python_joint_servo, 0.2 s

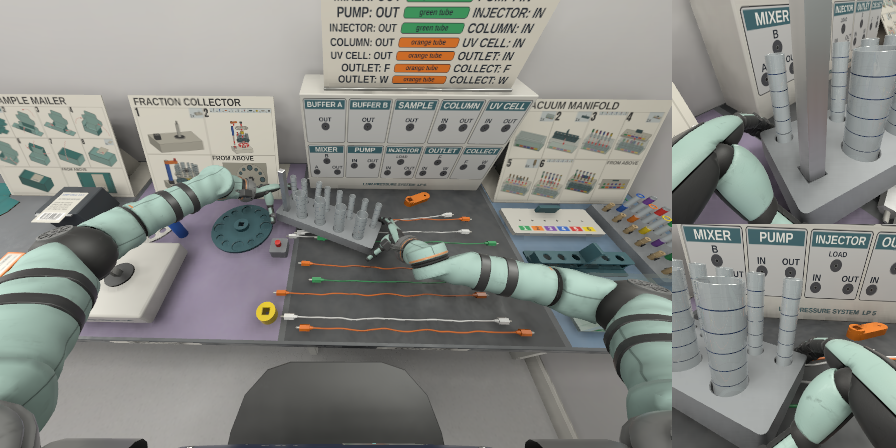R joints 44 54 -66 118 21 -61 143, 481 -100 870, 23 63 -74, 94 -34 1, 81, tips 13 -27 93, 18 106 93, 3 106 94. L joints 61 47 -64 63 137 -48 -3, 590 149 880, -27 -55 -79, -89 45 -2, 81, tips 12 27 93, 18 -106 94, 3 -106 94. Torso joints 269. Base. Head 0 46. Camera 124 0 1390, 62 0 -78, 0 -100 0
right.servo_j([0.760, 0.945, -1.145, 2.053, 0.369, -1.059, 2.493])
right.gripper.move(0.081)
right.move_thumb(0.013, -0.027, 0.093)
right.move_index(0.018, 0.106, 0.093)
right.move_middle(0.003, 0.106, 0.094)
left.servo_j([1.067, 0.827, -1.115, 1.102, 2.390, -0.839, -0.047])
left.gripper.move(0.081)
left.move_thumb(0.012, 0.027, 0.093)
left.move_index(0.018, -0.106, 0.094)
left.move_middle(0.003, -0.106, 0.094)
torso.move(0.269)
base.move(0.000, 0.000, 0.000)
head.move(0.001, 0.802)

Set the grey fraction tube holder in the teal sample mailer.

right.servo_j([0.761, 0.943, -1.145, 2.051, 0.369, -1.060, 2.493])
right.move_index(0.018, 0.104, 0.094)
right.move_middle(0.004, 0.105, 0.095)
left.servo_j([1.068, 0.825, -1.116, 1.102, 2.388, -0.837, -0.046])
left.move_thumb(0.012, 0.026, 0.094)
left.move_index(0.018, -0.104, 0.095)
left.move_middle(0.003, -0.105, 0.095)
